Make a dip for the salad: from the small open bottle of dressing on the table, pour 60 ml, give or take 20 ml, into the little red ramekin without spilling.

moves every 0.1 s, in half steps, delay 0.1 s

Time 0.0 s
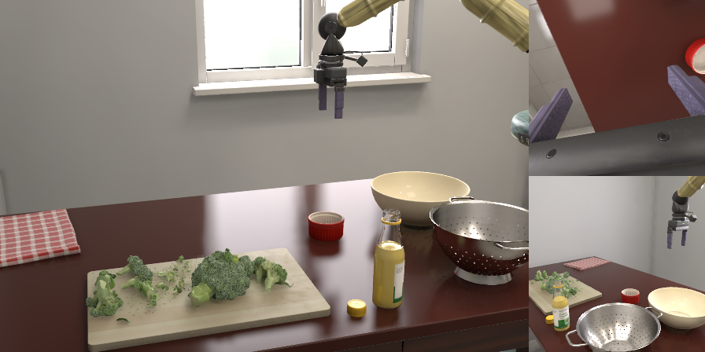C518 R544589676500600501526501403110e615499662

hold
R501500493498498501500
R501504484496496502500
R504508465495492504500
R506514442490488507500
R507520420486484509500
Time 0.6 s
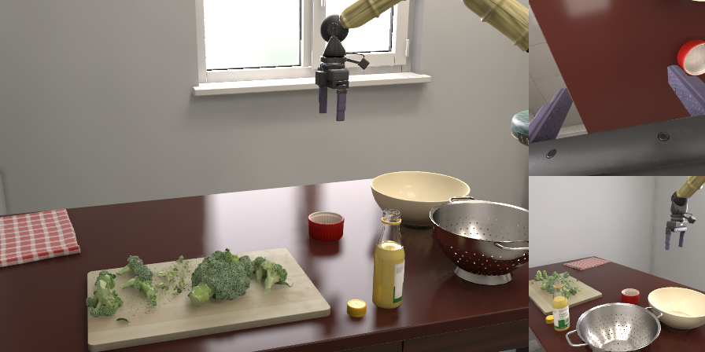C518 R545591671497600497531498405110e615498661

R506524404484478512500
R507526393482476513500
R511526391482476513500
R510526389482476513500
R509526392480476514500
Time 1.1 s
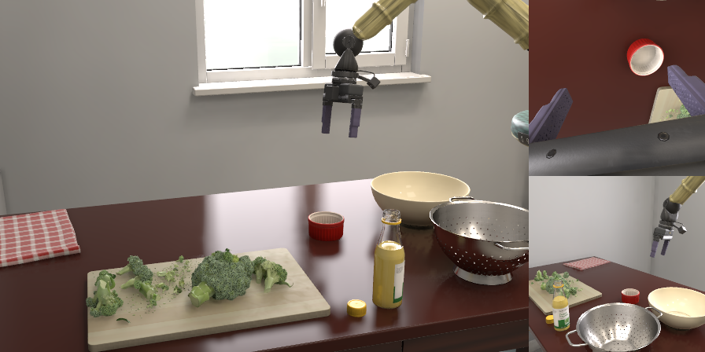C518 R547598643489597480550488414110e617495659

R511526391479474512500
R511526391479474512500
R509526392480474514500
R509526392478474515500
R511524391478474515500
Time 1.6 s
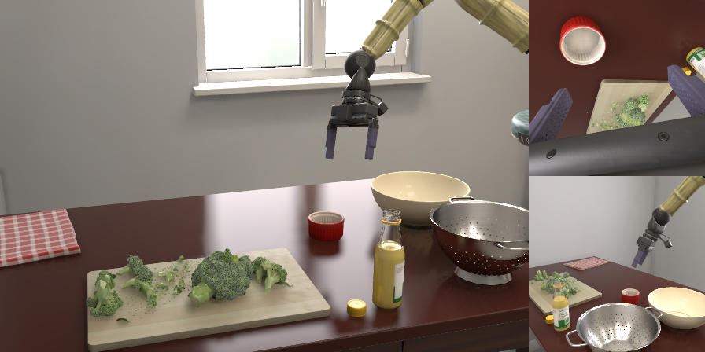C518 R549606613485590460571482432110e613500660

R512524393478474515500
R512526393478472515500
R511526396476472515500
R510524403476474515500
R510522407478474515500
